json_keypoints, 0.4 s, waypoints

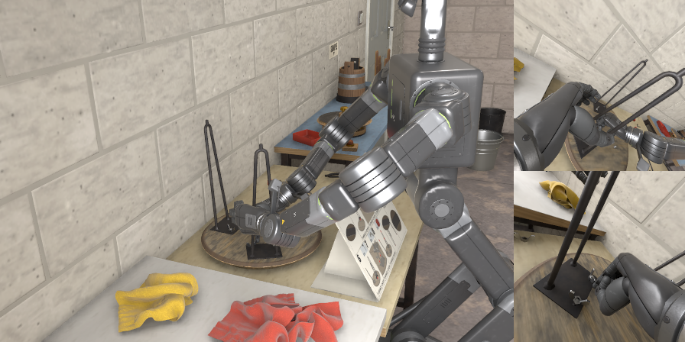R 467 -30 43, 26 18 -95, 91 29 30, 0, tips 21 44 80, 18 45 123, 6 44 75, -10 40 66, -22 39 60. L 452 105 218, -19 -95 -23, -98 19 4, 80, tips 15 1 124, 21 -94 125, 4 -94 126, -13 -95 122, -27 -95 107. Base. Camera 381 1360 818, 5 -93 -37, -100 -4 -4
{"right": {"points": [435.8, -51.9, 156.7, 458.1, -33.4, 39.8, 476.2, -27.6, 45.9], "thumb": [21.5, 43.7, 80.4], "index": [17.7, 44.9, 123.4], "middle": [5.9, 43.5, 74.5], "ring": [-10.2, 40.4, 65.9], "little": [-22.5, 38.8, 60.1]}, "left": {"points": [475.8, 219.4, 245.9, 403.4, 114.5, 220.2, 501.4, 95.6, 215.9], "thumb": [14.8, 0.6, 124.0], "index": [21.0, -94.3, 125.3], "middle": [3.8, -94.3, 125.6], "ring": [-12.6, -94.5, 121.6], "little": [-27.4, -95.5, 106.7]}, "base": [0.0, 0.0, 0.000]}

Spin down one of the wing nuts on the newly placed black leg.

{"right": {"points": [430.1, -43.0, 156.7, 452.4, -24.4, 39.8, 470.5, -18.6, 45.9], "thumb": [21.5, 44.2, 80.6], "index": [16.8, 46.6, 124.4], "middle": [5.9, 43.7, 73.8], "ring": [-10.2, 40.4, 65.8], "little": [-22.4, 38.8, 60.0]}, "left": {"points": [475.7, 219.7, 246.0, 403.4, 114.8, 220.2, 501.3, 95.9, 215.9], "thumb": [14.8, 1.1, 124.1], "index": [21.2, -93.8, 125.0], "middle": [3.9, -93.9, 125.5], "ring": [-12.6, -94.3, 121.8], "little": [-27.5, -95.4, 106.8]}, "base": [-0.1, 0.1, 0.000]}
